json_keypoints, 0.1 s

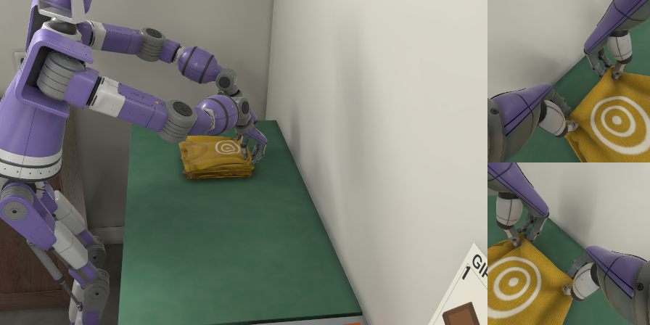R 614 -4 63, -19 7 -98, 98 11 -18, 3, tips 15 40 123, 21 58 126, 4 58 126, -13 51 122. L 630 136 64, -20 0 -98, -89 41 19, 1, tips 20 -40 124, 21 -58 127, 4 -55 126, -13 -49 122. Base. Camera 94 -1563 985, 27 83 -50, 96 -28 4
{"right": {"points": [636.8, -12.4, 180.5, 602.7, -5.0, 65.1, 624.7, -2.6, 61.0], "thumb": [14.8, 40.5, 123.0], "index": [20.5, 58.2, 125.7], "middle": [4.3, 57.9, 126.2], "ring": [-12.9, 51.4, 122.0]}, "left": {"points": [654.5, 135.0, 181.7, 620.4, 140.0, 66.3, 639.5, 131.2, 62.2], "thumb": [20.4, -39.9, 123.7], "index": [21.0, -58.0, 126.6], "middle": [4.2, -54.7, 125.6], "ring": [-12.7, -48.6, 121.7]}, "base": [0.0, 0.0, 0.000]}

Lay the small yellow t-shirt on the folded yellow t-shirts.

{"right": {"points": [640.8, -12.6, 181.5, 608.1, -5.1, 65.9, 627.6, -2.9, 62.2], "thumb": [15.8, 38.5, 123.0], "index": [20.5, 57.2, 124.7], "middle": [4.3, 58.9, 125.2], "ring": [-12.9, 59.4, 122.0]}, "left": {"points": [657.8, 133.5, 180.7, 624.4, 138.3, 65.2, 642.2, 130.1, 61.4], "thumb": [15.4, -38.9, 122.7], "index": [21.0, -56.9, 124.6], "middle": [4.2, -58.7, 124.6], "ring": [-12.6, -56.6, 121.7]}, "base": [0.0, -0.2, 0.000]}
